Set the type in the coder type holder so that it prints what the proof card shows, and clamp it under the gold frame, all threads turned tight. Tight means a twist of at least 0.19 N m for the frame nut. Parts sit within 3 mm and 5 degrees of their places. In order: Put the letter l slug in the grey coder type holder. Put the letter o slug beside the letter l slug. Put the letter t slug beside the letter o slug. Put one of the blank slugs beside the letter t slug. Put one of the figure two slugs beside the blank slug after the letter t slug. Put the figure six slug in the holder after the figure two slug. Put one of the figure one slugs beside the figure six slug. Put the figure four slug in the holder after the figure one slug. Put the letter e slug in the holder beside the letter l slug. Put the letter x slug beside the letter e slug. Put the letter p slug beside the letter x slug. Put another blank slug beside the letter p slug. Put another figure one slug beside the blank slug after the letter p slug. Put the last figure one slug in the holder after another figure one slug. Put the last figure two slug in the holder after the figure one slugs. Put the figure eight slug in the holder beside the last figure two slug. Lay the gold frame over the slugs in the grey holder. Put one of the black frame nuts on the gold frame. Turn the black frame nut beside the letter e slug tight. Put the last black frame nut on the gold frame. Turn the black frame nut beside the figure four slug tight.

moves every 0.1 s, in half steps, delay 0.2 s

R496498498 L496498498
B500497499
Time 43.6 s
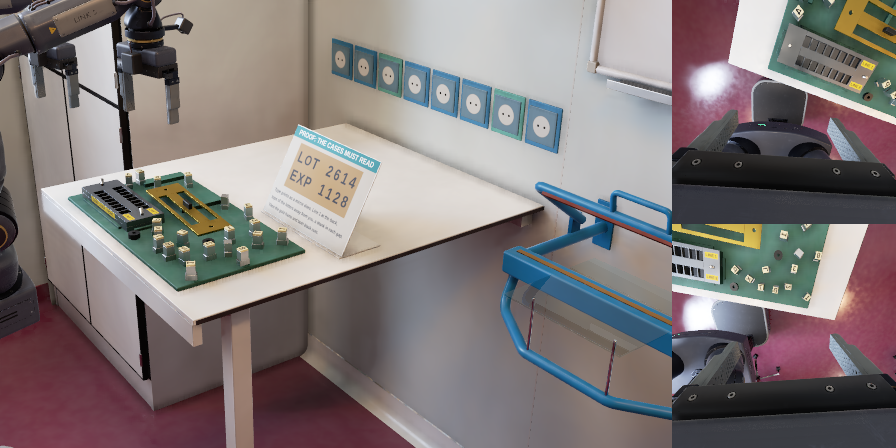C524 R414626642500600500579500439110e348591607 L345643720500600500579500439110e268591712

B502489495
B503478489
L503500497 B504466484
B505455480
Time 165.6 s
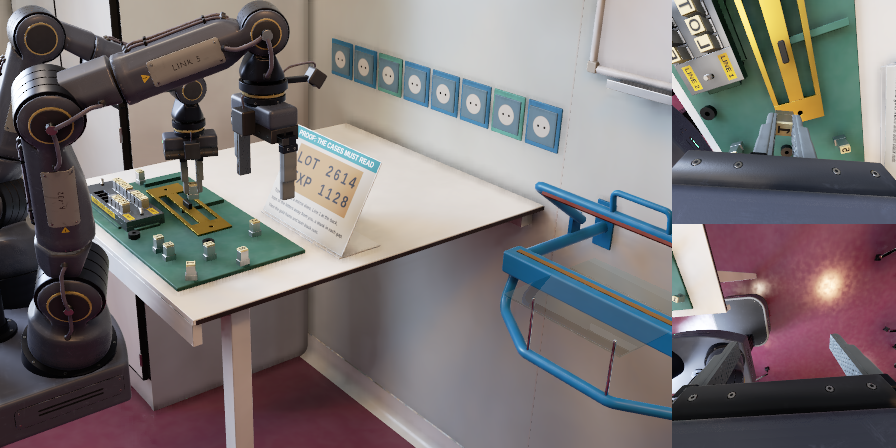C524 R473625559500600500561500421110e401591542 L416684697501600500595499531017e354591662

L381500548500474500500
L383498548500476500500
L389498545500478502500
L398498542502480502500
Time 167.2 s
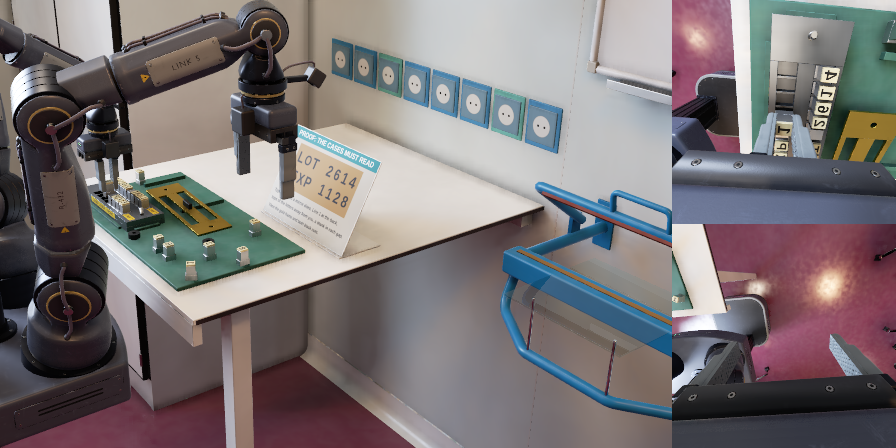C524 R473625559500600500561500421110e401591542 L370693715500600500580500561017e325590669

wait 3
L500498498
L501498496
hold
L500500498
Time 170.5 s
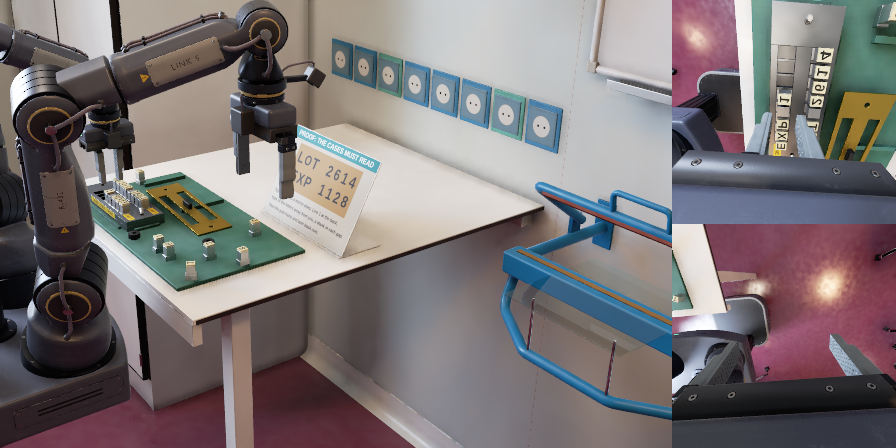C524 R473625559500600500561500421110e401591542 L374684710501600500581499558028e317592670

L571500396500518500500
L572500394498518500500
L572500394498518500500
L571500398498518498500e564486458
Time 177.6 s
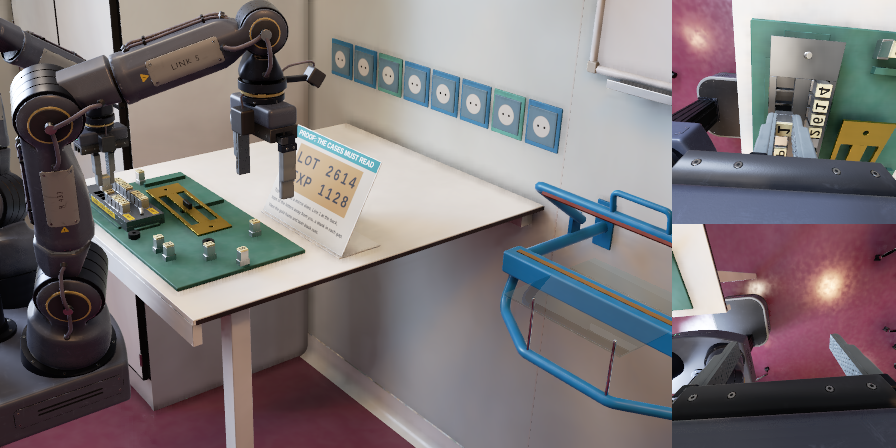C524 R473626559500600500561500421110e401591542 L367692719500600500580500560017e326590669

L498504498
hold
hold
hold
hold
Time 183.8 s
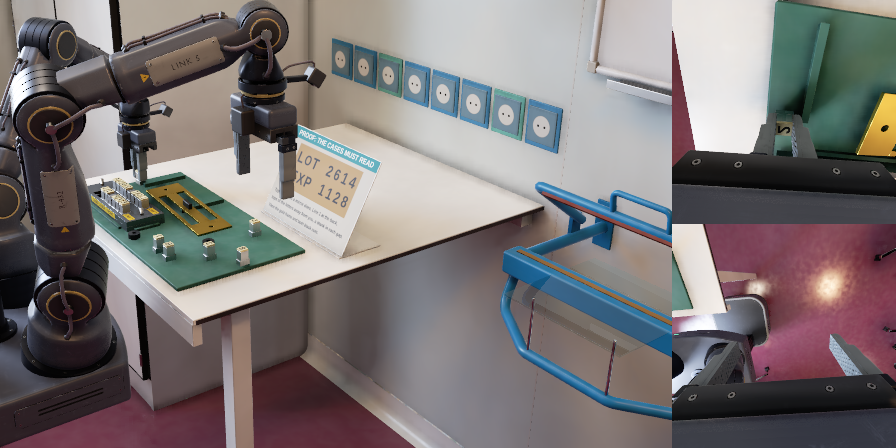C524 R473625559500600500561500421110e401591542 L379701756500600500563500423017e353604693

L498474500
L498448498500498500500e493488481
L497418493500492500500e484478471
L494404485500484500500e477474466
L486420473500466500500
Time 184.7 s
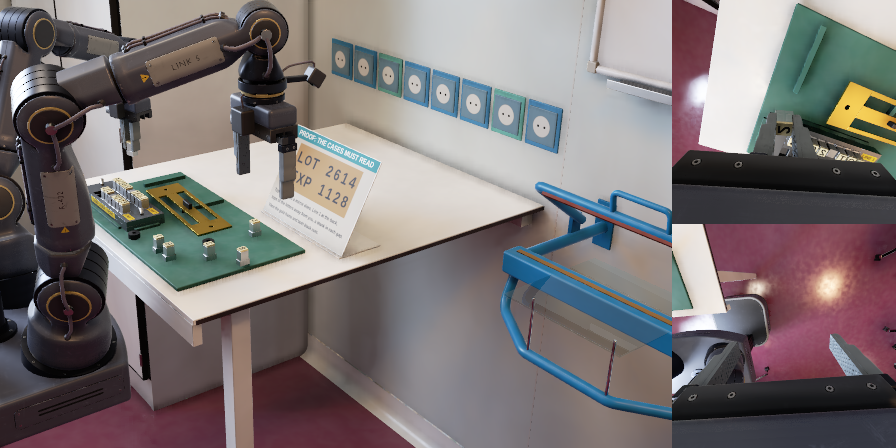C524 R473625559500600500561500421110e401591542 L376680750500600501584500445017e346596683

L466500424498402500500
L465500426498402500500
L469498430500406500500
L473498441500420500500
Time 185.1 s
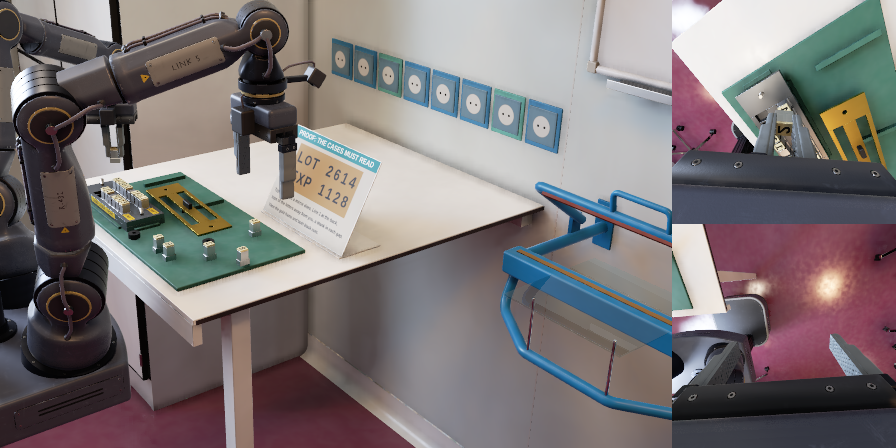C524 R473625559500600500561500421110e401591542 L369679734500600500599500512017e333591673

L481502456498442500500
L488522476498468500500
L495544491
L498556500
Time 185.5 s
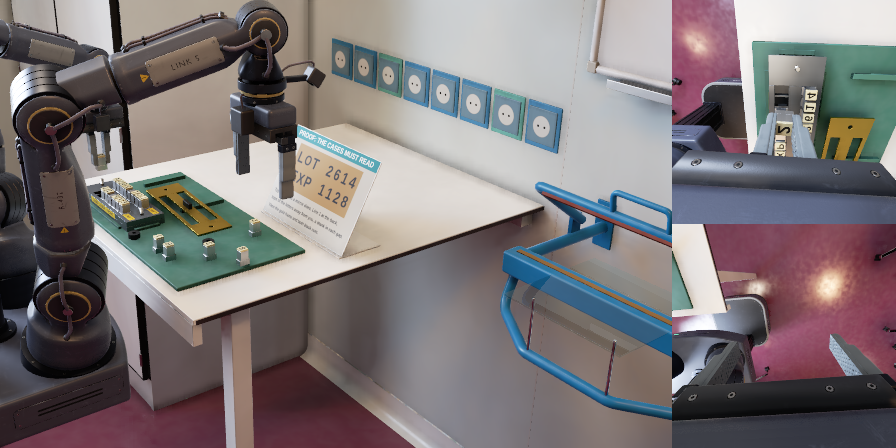C524 R473625559500600500561500421110e401591542 L364681723500600500580500560017e315592670

L500554500
L498544500500500500500
L498530500
L498516500
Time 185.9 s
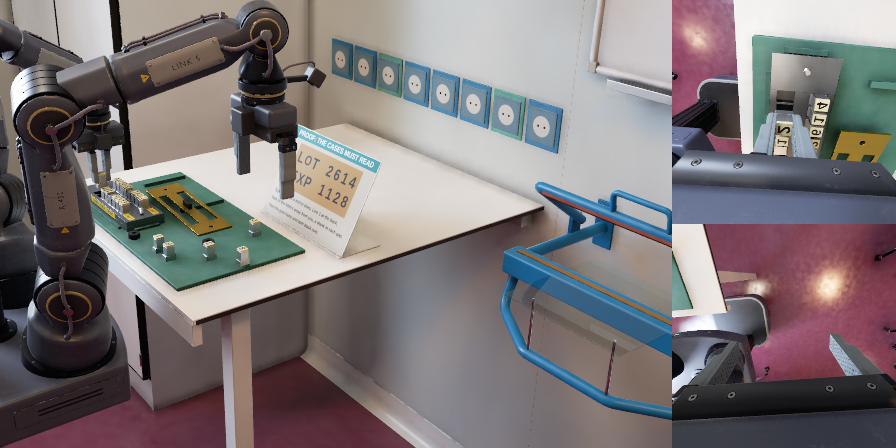C524 R473625559500600500561500421110e401591542 L364692723500600500580500561017e325591671

hold
hold
hold
L500498498
L500500498
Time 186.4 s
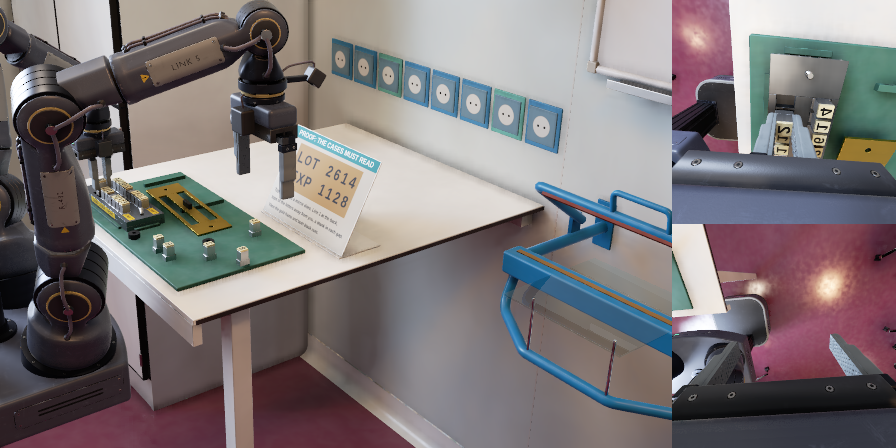C524 R473625559500600500561500421110e401591542 L364694723500600500580500561017e327591671

L500506498
L498510498
L498510500
L498510500
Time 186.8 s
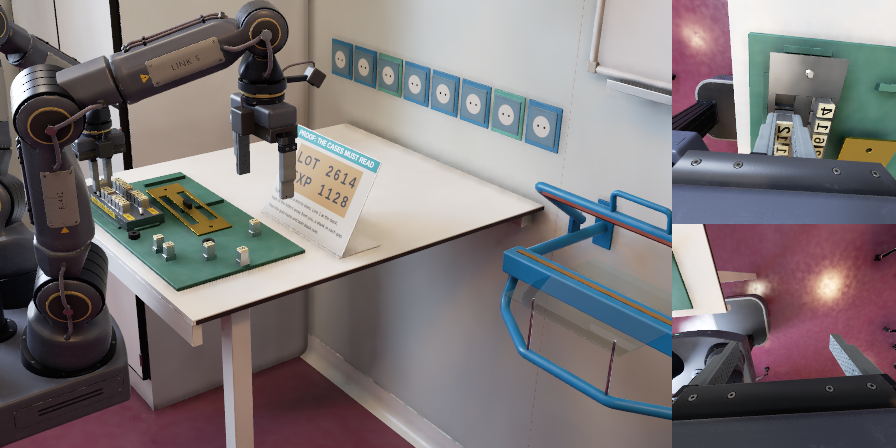C524 R473625559500600500561500421110e401591542 L365695723500600500580500561017e327591671

L498512500e518498499
L498510498
hold
hold
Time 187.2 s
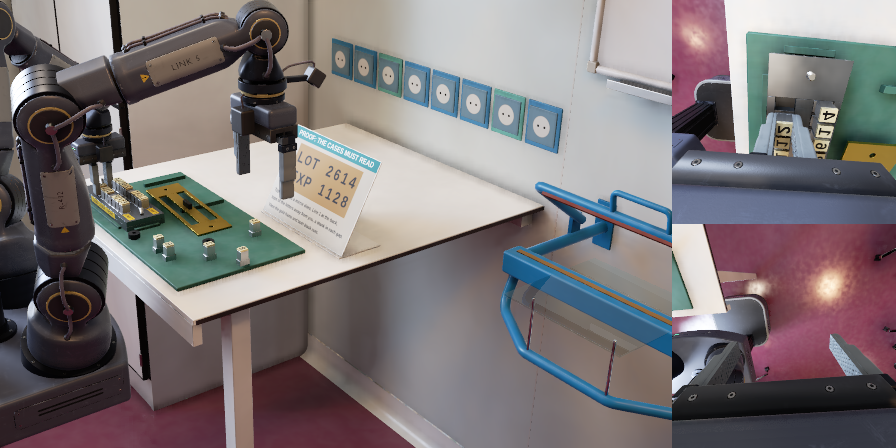C524 R473625559500600500561500421110e401591542 L365698723500600500580500560017e331591671

L498500500500500500511
hold
hold
hold
hold
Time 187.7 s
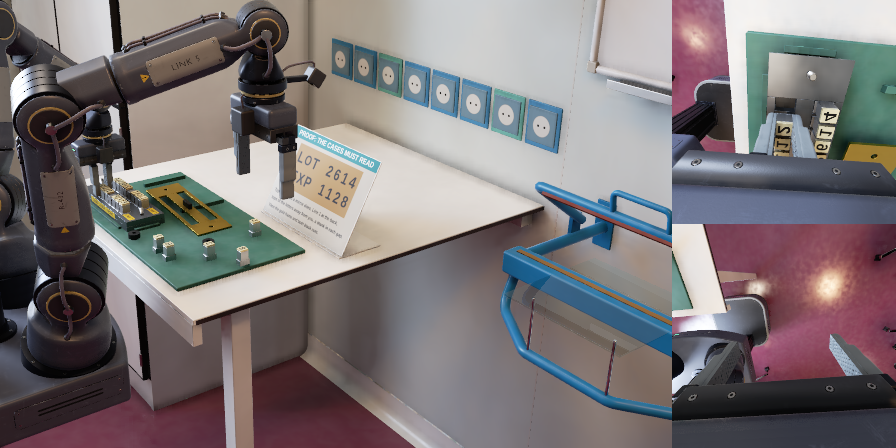C524 R473625559500600500561500421110e401591542 L365698723500600500580500560025e331591671

hold
L500474498
L500452498
L505448493
L512460486
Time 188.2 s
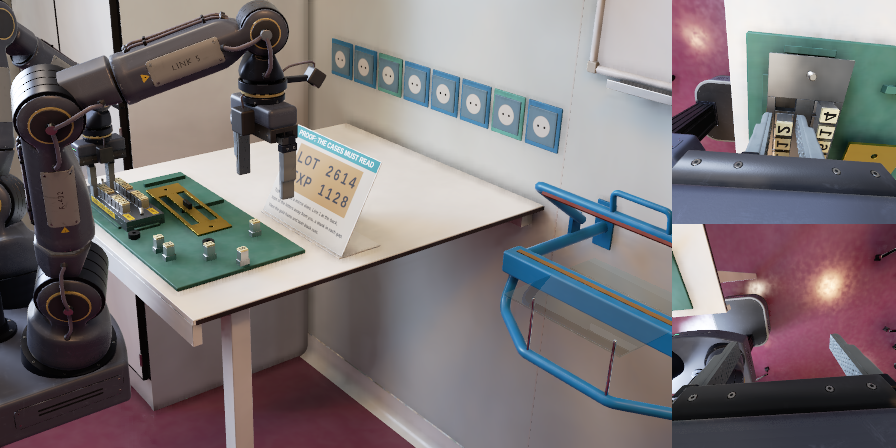C524 R473626559500600500561500421110e401591542 L365695723500600500580500560028e326591670

L533476469
L554490454
L578498434
L594498422
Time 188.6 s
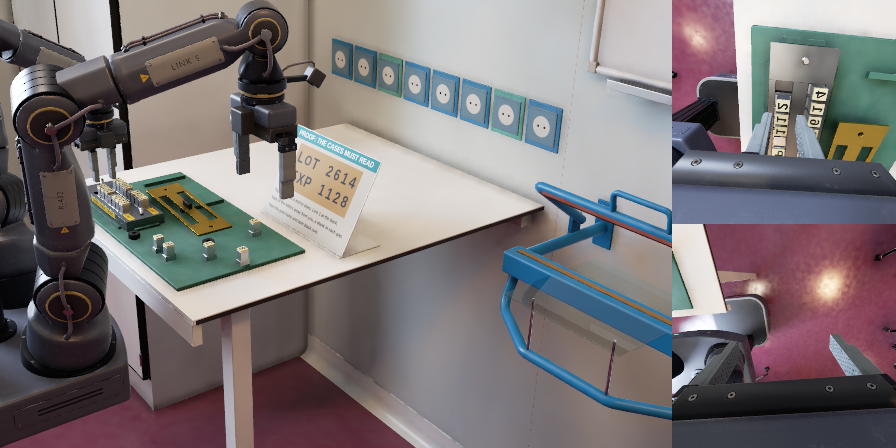C524 R473625559500600500561500421110e401591542 L370688718500600500580500560028e323591669

L601498415
L601500413500498498500
L603500411e577494462
L601498413e580498458
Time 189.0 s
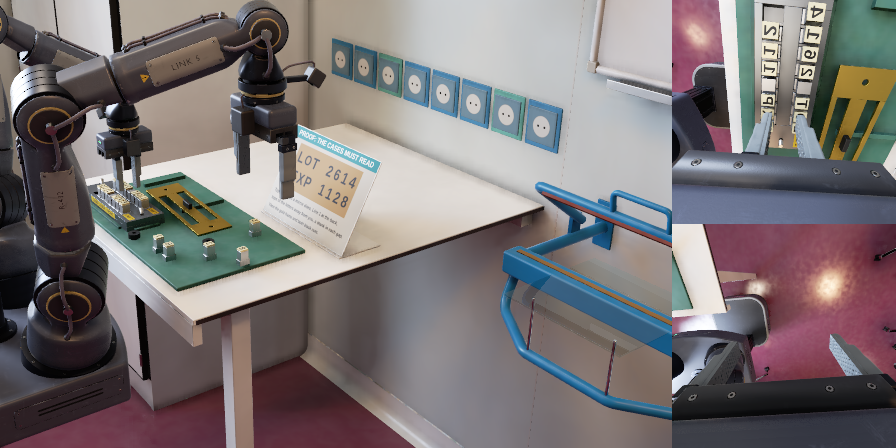C524 R473625559500600500561500421110e401591542 L386688705499600500580500561028e330590667

L601498413
L601498413
L601500415
L601500415
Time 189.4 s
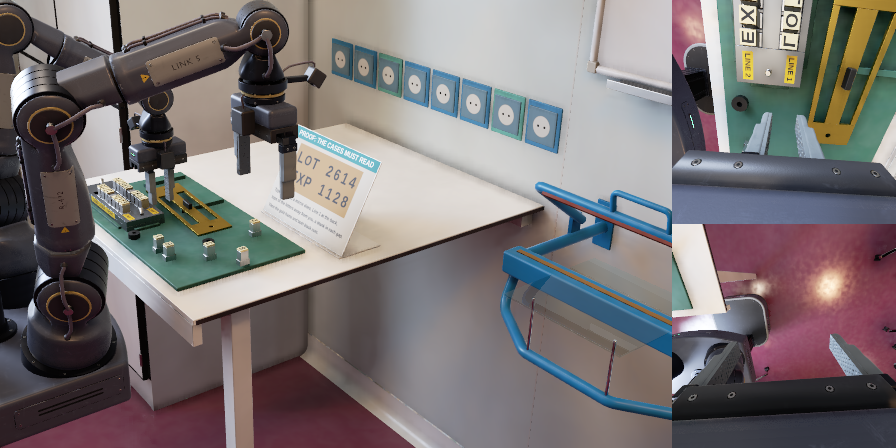C524 R473626559500600500561500421110e401591542 L411688684500600501579500561028e351590657

L603498413
L601500413498498500500
L601508413
L596516418
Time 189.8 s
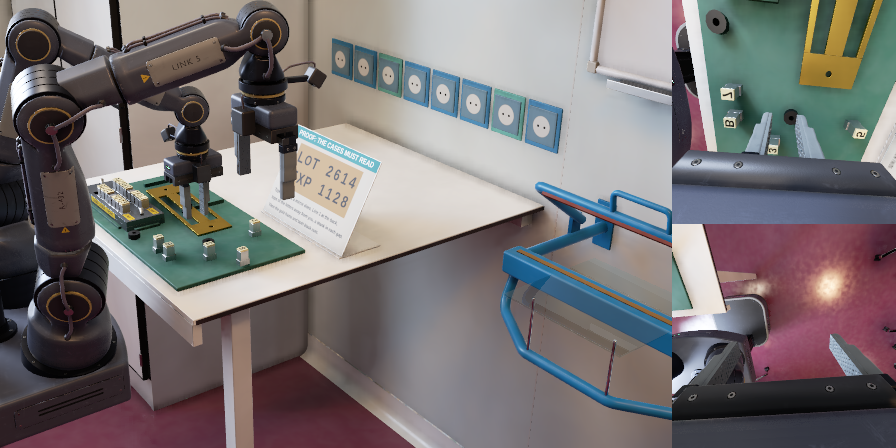C524 R473626559500600500561500421110e401591542 L433688666500600500579500561028e367595647

L577520436500500498500
L552520456
L526512478
hold
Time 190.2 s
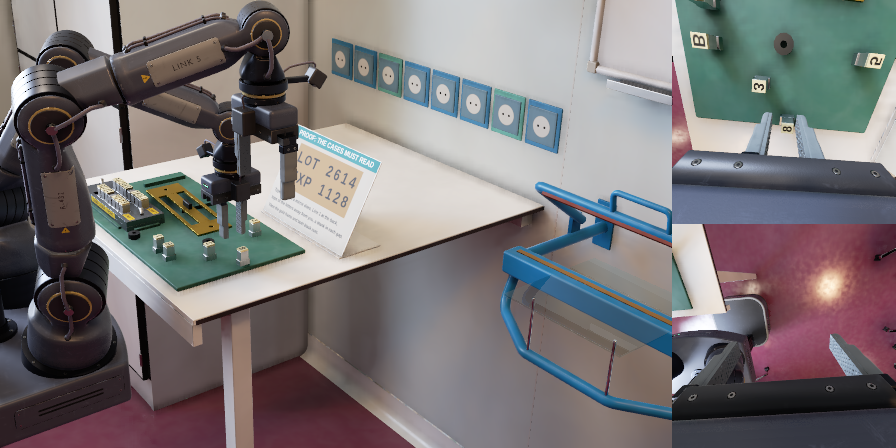C524 R473626559500600500561500421110e401591542 L451691651499600500578500562028e381603639

hold
hold
hold
hold
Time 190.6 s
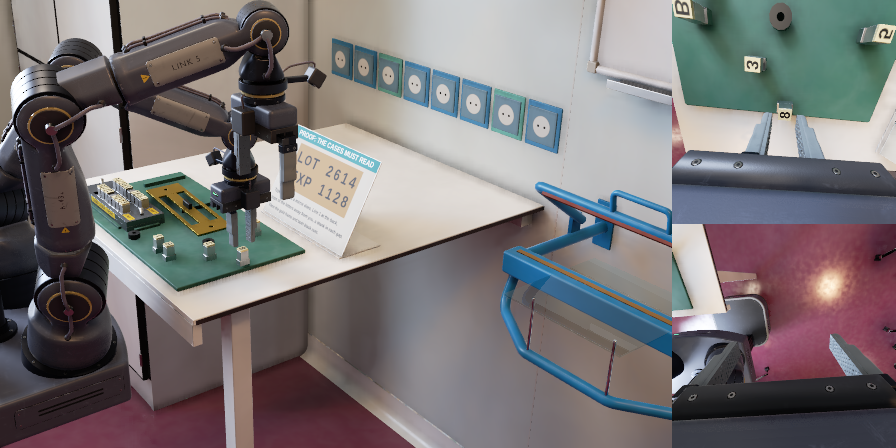C524 R473626559500600500561500421110e401591542 L453693649500600500578500562028e382603639

hold
L495498503
hold
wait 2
L498520500
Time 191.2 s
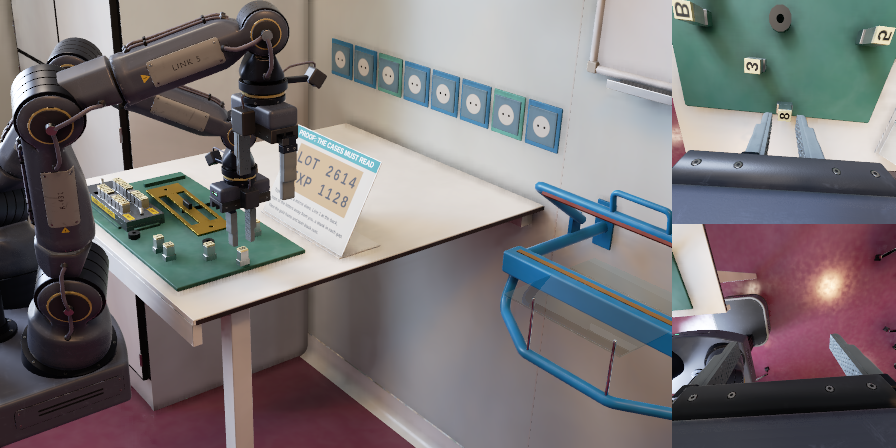C524 R473626559500600500561500421110e401591542 L453692649500600500578500562028e381603639

L498542500
L498544502
L498528502
L498514500
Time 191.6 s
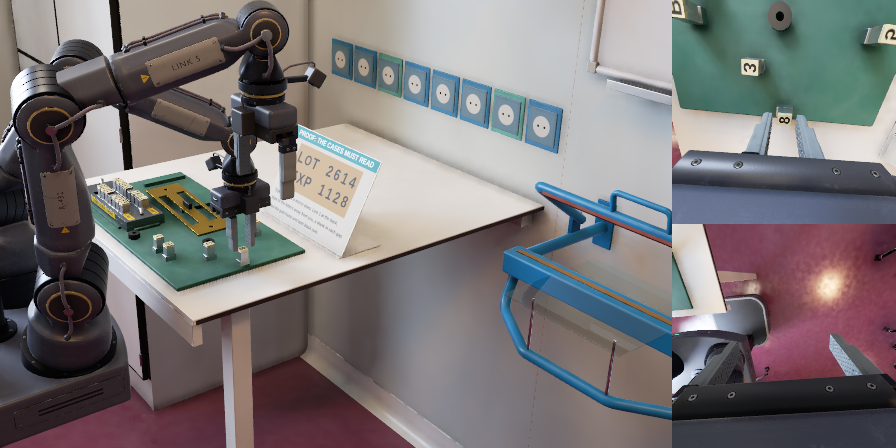C524 R473626559500600500561500421110e401591542 L453698649500600500578500562028e384605639

hold
hold
L498498502500500500482
hold
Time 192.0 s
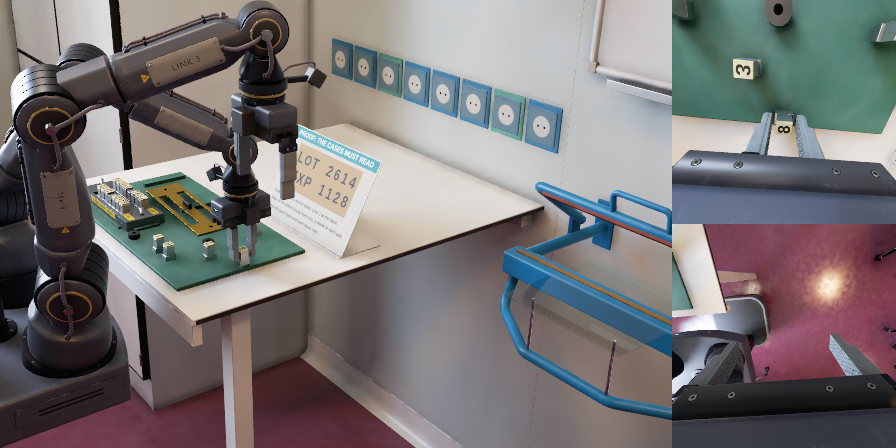C524 R473626559500600500561500421110e401591542 L453701650500600500578500562028e385606639

hold
hold
hold
hold
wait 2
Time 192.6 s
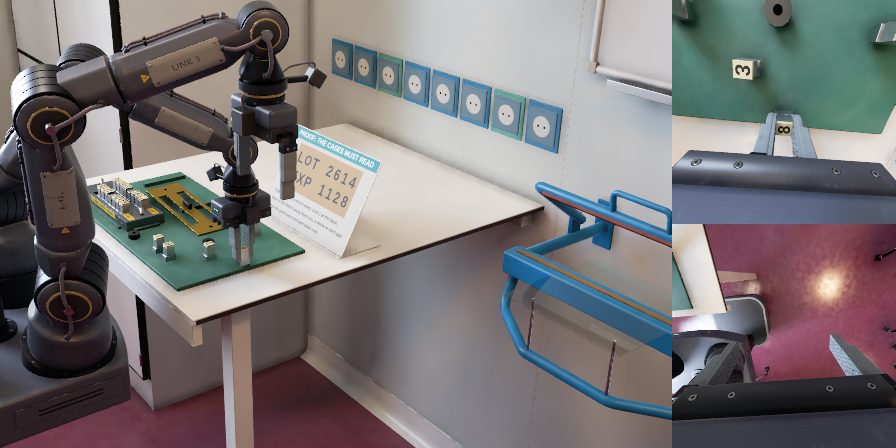C524 R473626559500600500561500421110e401591542 L453701650500600500578500562017e385606639

L496474499
L496448501
L491420505500506498500
L482414513500516500500
L465438527500532500500
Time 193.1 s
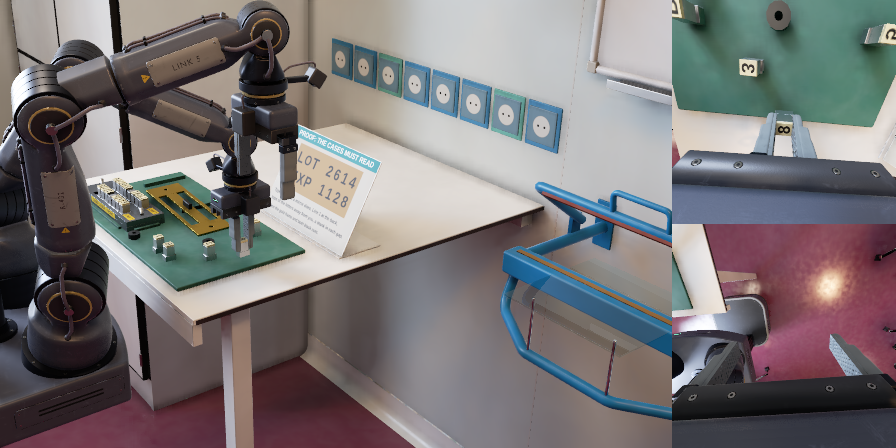C524 R473626559500600500561500421110e401591542 L453692650500600500579500561017e381603640

L446474544500550500500
L425498561500570500500
L411500575500584500500
L404498578500590502500
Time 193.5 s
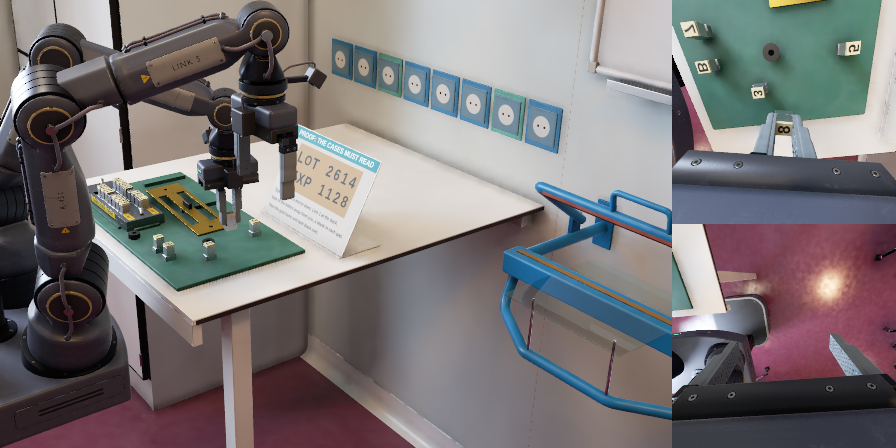C524 R473626559500600500561500421110e401591542 L443684658501600500595499530017e370596648

L402498579500594502500
L404498580500594502500
L404498580500594500500
L402498579500596500500
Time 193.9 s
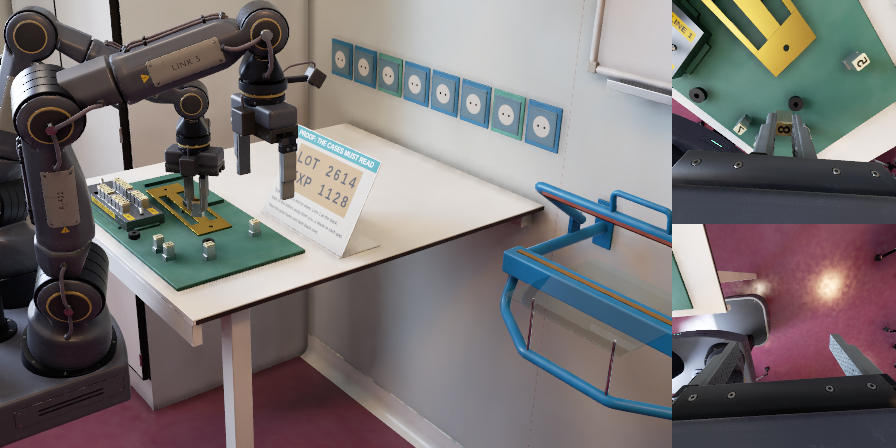C524 R473626559500600500561500421110e401591542 L423684675500600500594500465017e354591662

L402500579502594500500
L404500580502594500500
L404498580502594502500
L404498580502594502500
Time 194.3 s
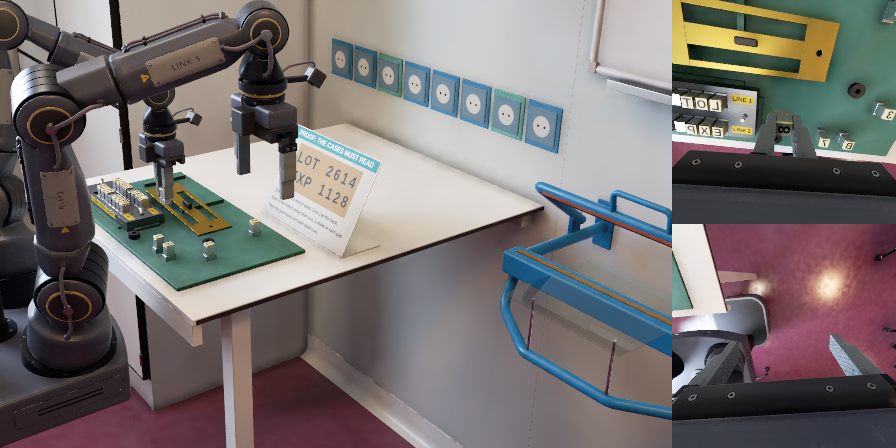C524 R473625559500600500561500421110e401591542 L406684690501600500557499418017e340590670

L404498580500594500500
L404500580500594500500
L404498578502594500500
L409498574502590500500
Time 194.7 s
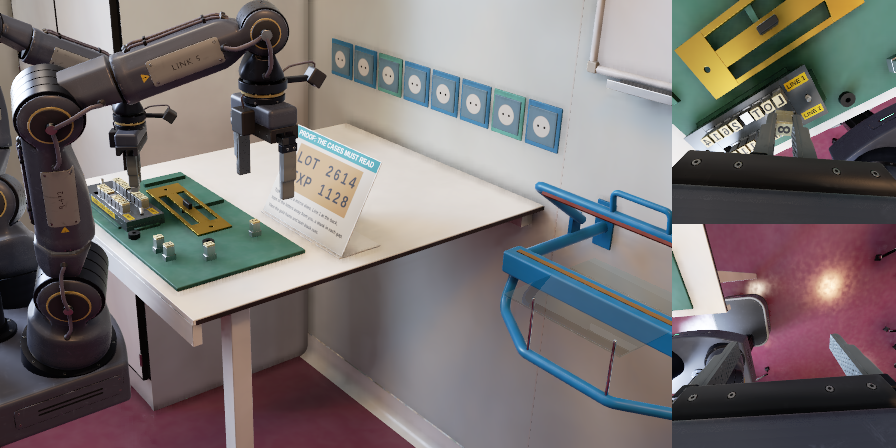C524 R473625559500600500561500421110e401591542 L386684706501600499494499400017e325591673

L418498568502582500500
L432500556502568502500
L449500542500552502500
L467498527500534500500
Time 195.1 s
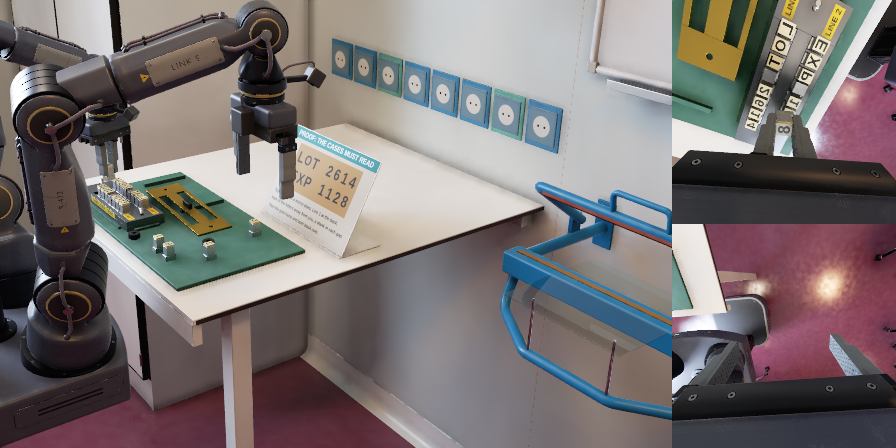C524 R473625559500600500561500421110e401591542 L368684721500600500437500422017e318592671

L479500517500522500500
L487504508502512500500
L493512505502506500500
L496530501
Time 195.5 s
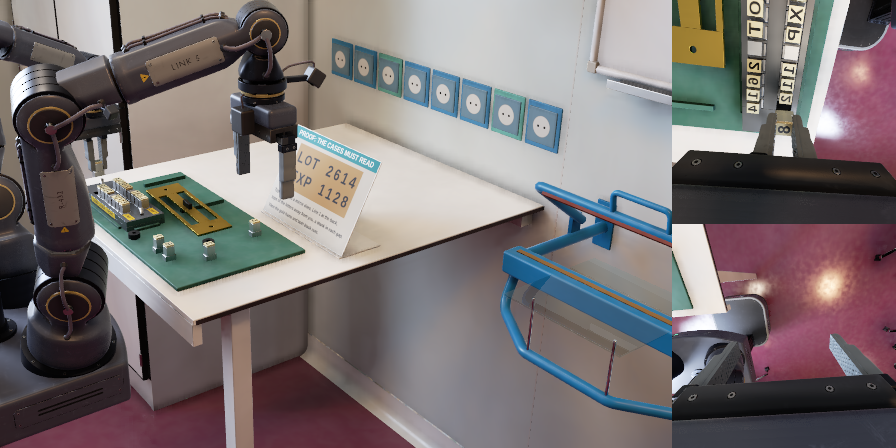C524 R473625559500600500561500421110e401591542 L362685727500600500421500439017e318592672

L498544500
L498544498
L500528500
L500512498
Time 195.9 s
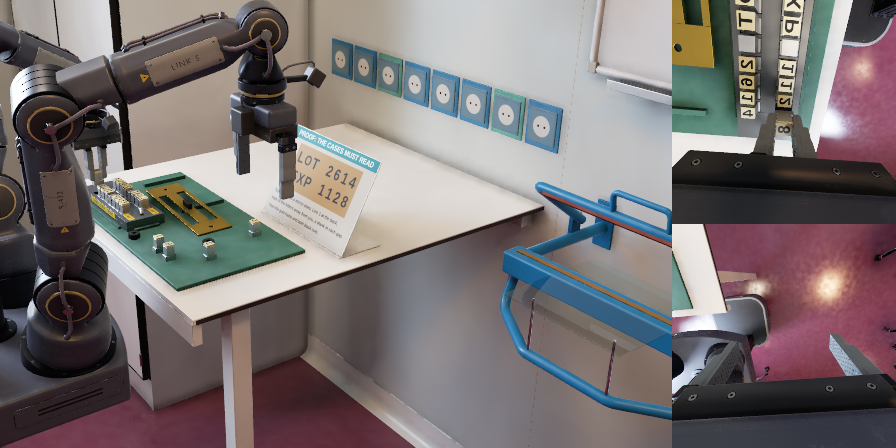C524 R473625559500600500561500421110e401591542 L361692727500600500421500439017e321592674

L498504498
hold
L498498500
hold
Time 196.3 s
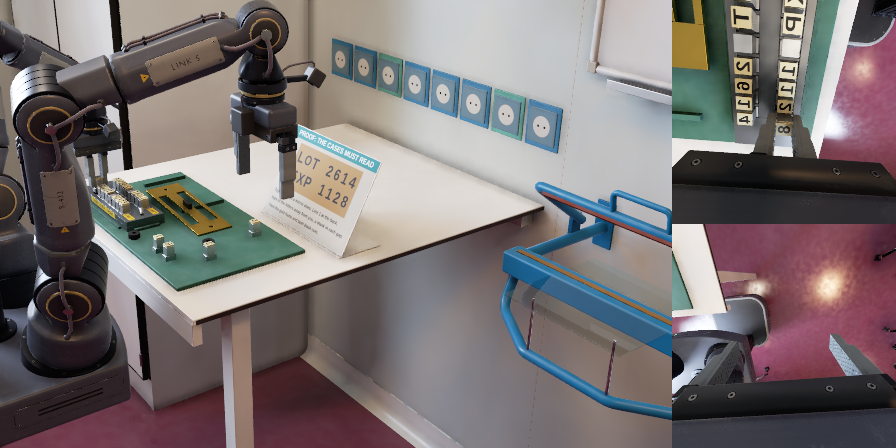C524 R473625559500600500561500421110e401591542 L361694727500600500421500439017e322592674

hold
L500498498
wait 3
L500500498
L500502498
L500506498
L498508500
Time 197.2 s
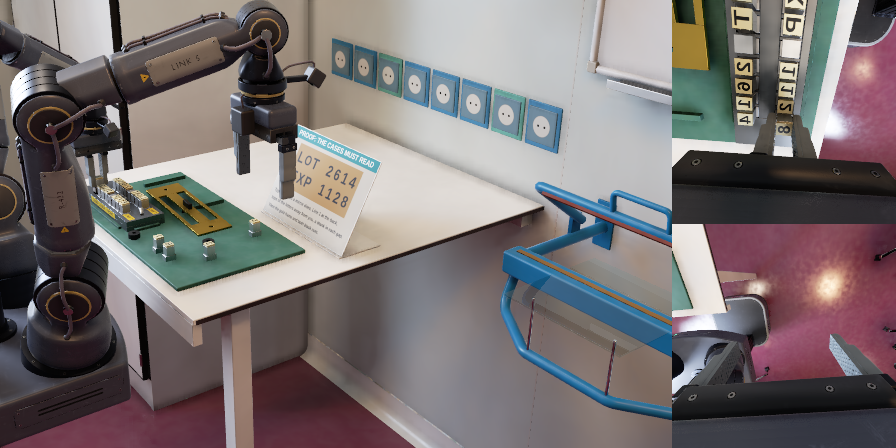C524 R473625559500600500561500421110e401591542 L362694727500600500421500439017e322592674

L498510500
L498512498
L498512498
L498510500
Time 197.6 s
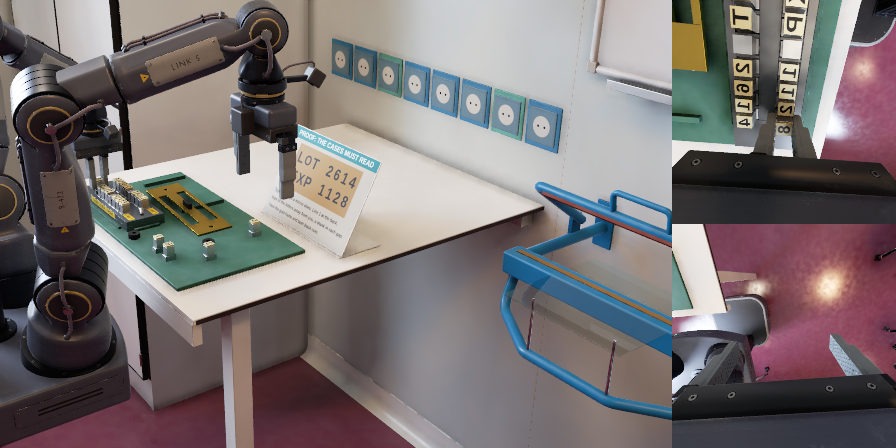C524 R473625559500600500561500421110e401591542 L362696727500600500420500439017e324592675

hold
hold
L498500498
hold
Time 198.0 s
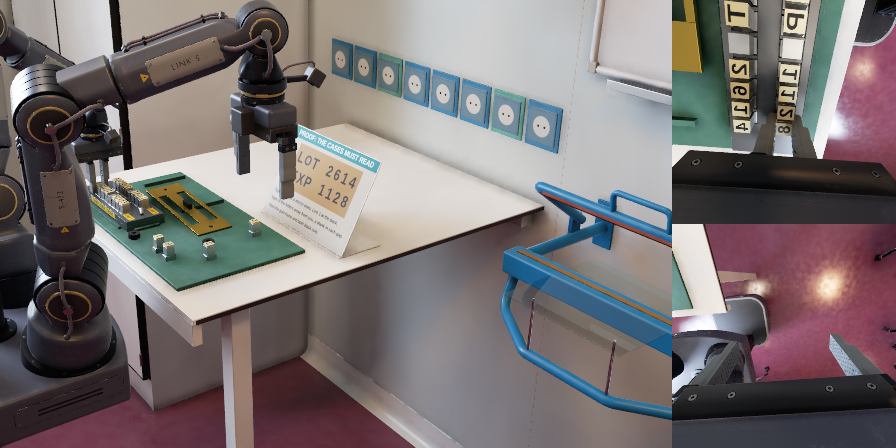C524 R473625559500600500561500421110e401591542 L362698727500600500421500439017e325593676

L498500498498500500511
hold
hold
hold
hold
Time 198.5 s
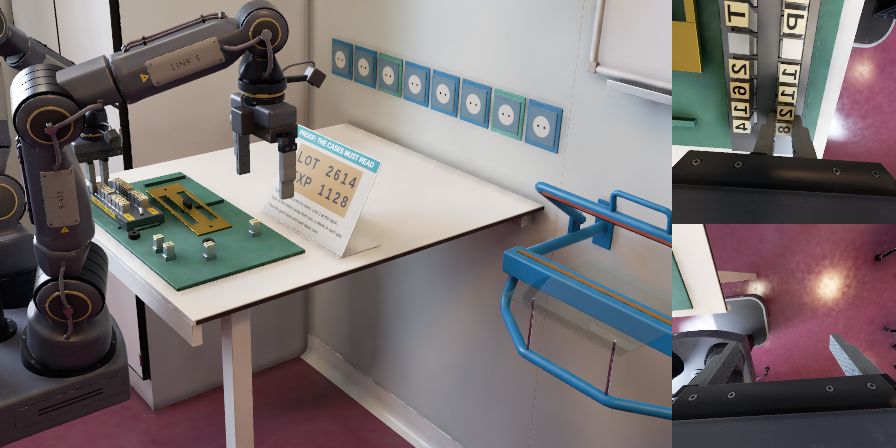C524 R473625559500600500561500421110e401591542 L362698727500600499421500439017e325593676

hold
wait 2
L498476500
L500454500500500500514
L509446497502494500500
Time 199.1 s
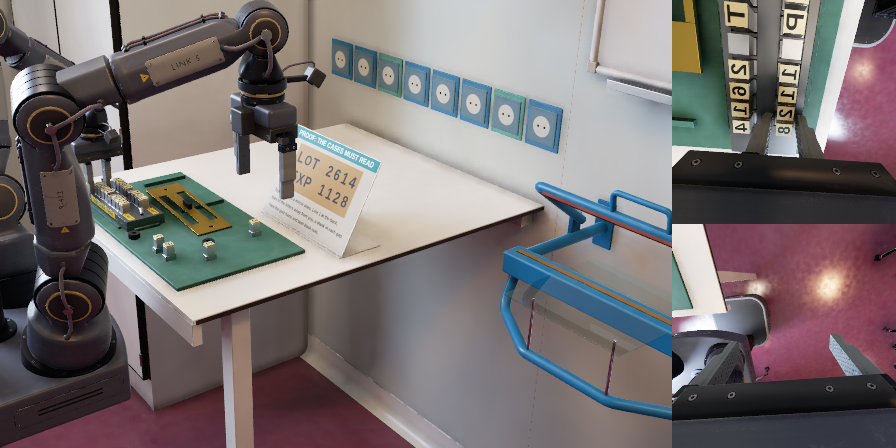C524 R473625559500600500561500421110e401591542 L361698727500600499421499439028e325593676

L519458493500484500500
L541474486500466500500
L562490482500446500500
L589500474500424500500e555498509
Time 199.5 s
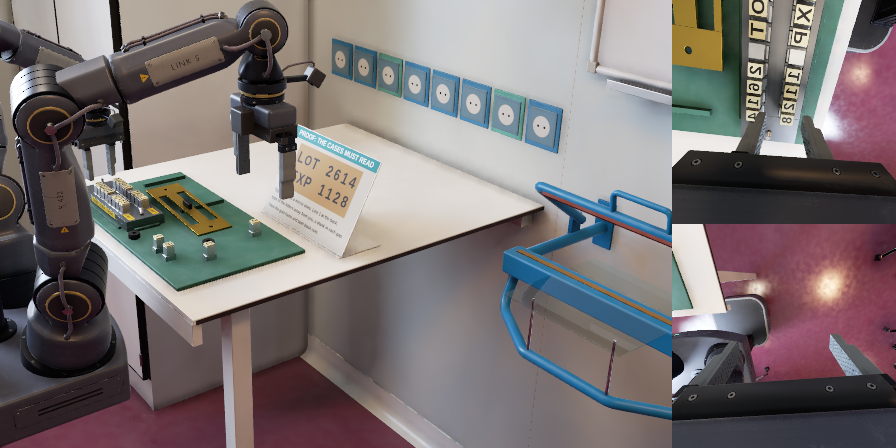C524 R473625559500600500561500421110e401591542 L364688726500600500426500433042e320592673

L610500469500406500500
L619498465500400500500
L620500463500396498500
L617500464500396498500
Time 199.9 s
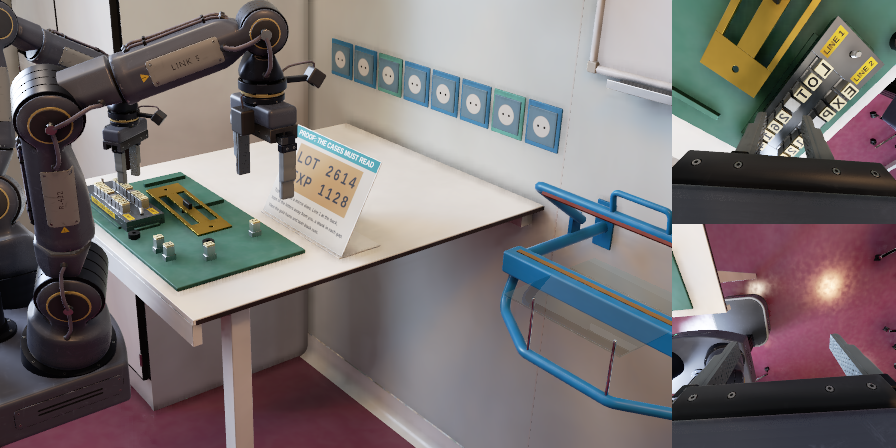C524 R473625559500600500561500421110e401591542 L388688720499600500483500402042e335592675

L613502468500402498500
L594510473500420498500
L562516480500444498500
L530512491500470498500
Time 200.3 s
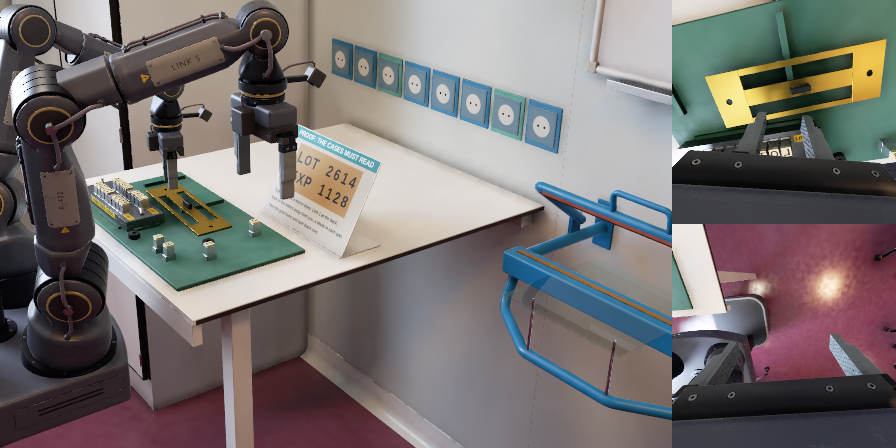C524 R473625559500600500561500421110e401591542 L409688713500600500543500410042e350593674

hold
hold
hold
L498500500500500500500
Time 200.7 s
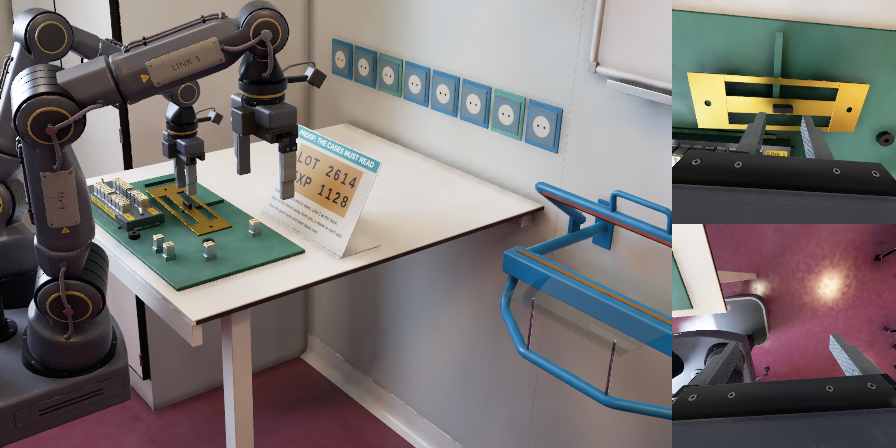C524 R473625559500600500561500421110e401591542 L415691712500600500560500420042e358595672

hold
L498502502
L499508506498498500500
L499528504
L498544502e526510502
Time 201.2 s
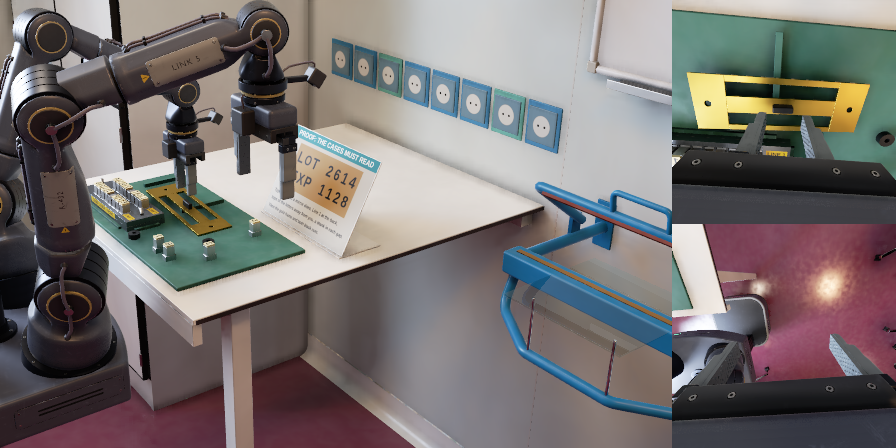C524 R473625559500600500561500421110e401591542 L415691712500600500560500420042e358595672

L496544499
L498530500
L498514500
hold
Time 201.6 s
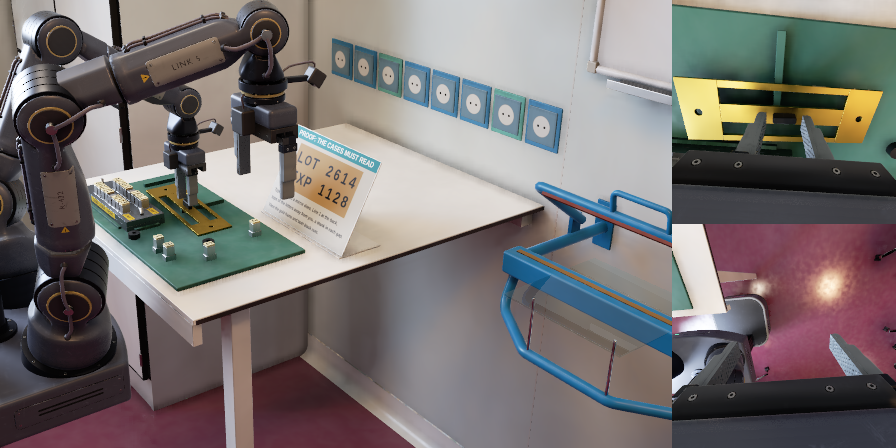C524 R473626559500600500561500421110e401591542 L415699712500600499560500420042e363597673

hold
L498498500500500500478
hold
hold
hold
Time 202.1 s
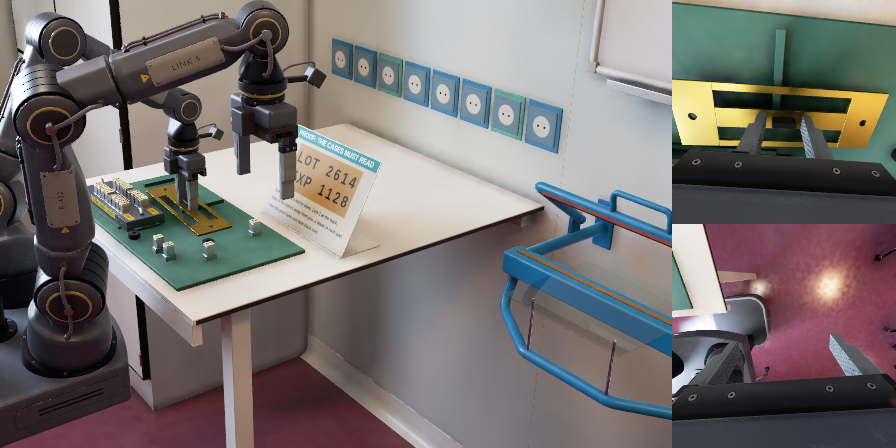C524 R473625559500600500561500421110e401591542 L415700712500600499561500420042e363597673

hold
hold
hold
hold
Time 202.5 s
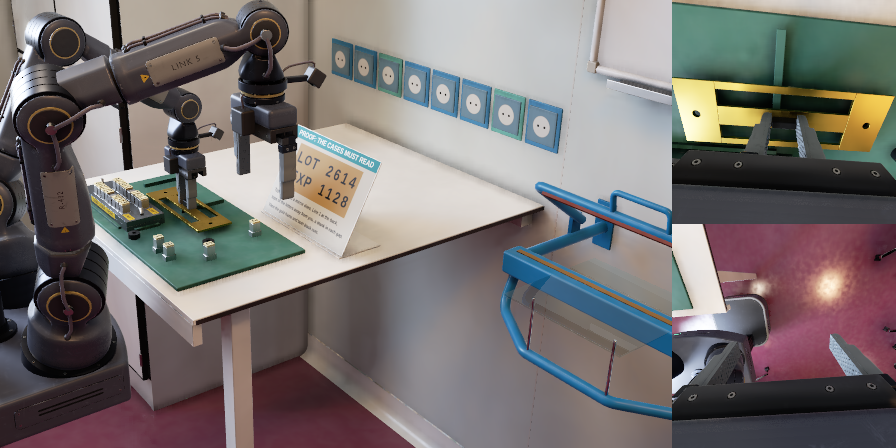C524 R473625559500600500561500421110e401591542 L415700712500600499561500420030e363597673

L498476498
L498452498
L498428500
L494422501
L475446504
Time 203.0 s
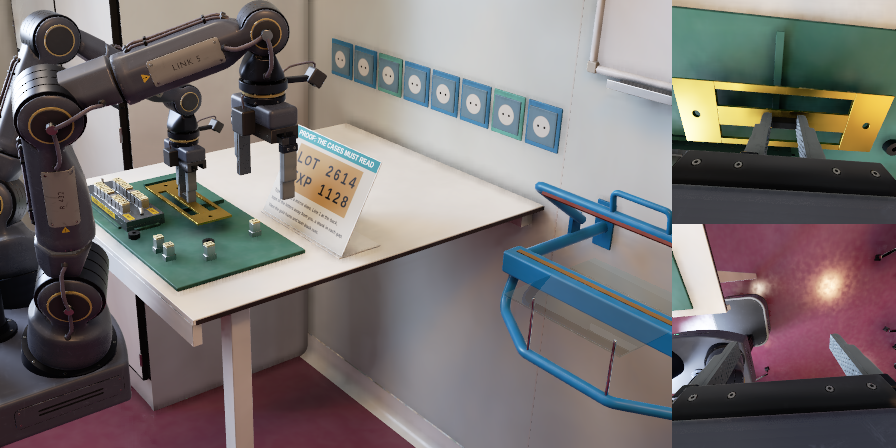C524 R473626559500600500561500421110e401591542 L415692712500600499561500420029e359595672

L448478506
L414496508
L387498512
L370506513
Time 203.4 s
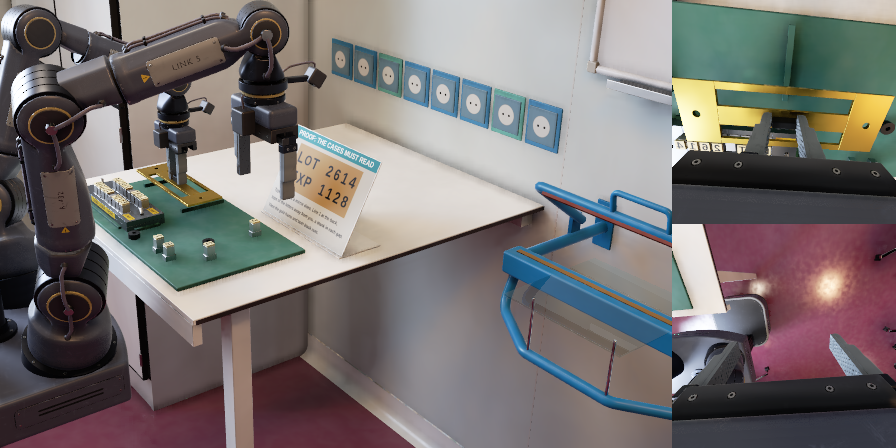C524 R473626559500600500561500421110e401591542 L408685713500600500561500420029e353593671

L376514512498500500500
L399518510
L428518507
L463512502
